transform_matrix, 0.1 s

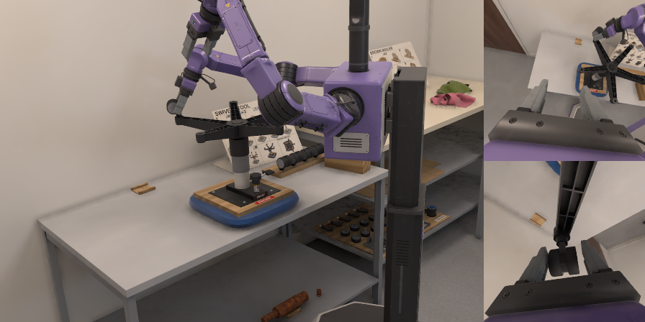R 727 -55 1091, 43 19 -89, -45 89 -3, 63. L 449 334 1368, 54 -31 -79, -50 -87 0, 62. Base. Camera -206 1754 1600, 33 -88 -34, -94 -34 -6
right matrix: -0.787 -0.447 0.426 0.727 -0.407 0.894 0.188 -0.055 -0.464 -0.025 -0.885 1.091; gripper: 0.063
left matrix: 0.680 -0.499 0.537 0.449 -0.393 -0.866 -0.308 0.334 0.619 -0.001 -0.785 1.368; gripper: 0.062
base: 0.000 0.000 0.000

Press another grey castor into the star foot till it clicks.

right matrix: -0.787 -0.447 0.425 0.727 -0.407 0.894 0.188 -0.055 -0.464 -0.025 -0.885 1.109
left matrix: 0.680 -0.500 0.537 0.449 -0.393 -0.866 -0.308 0.334 0.619 -0.001 -0.785 1.368
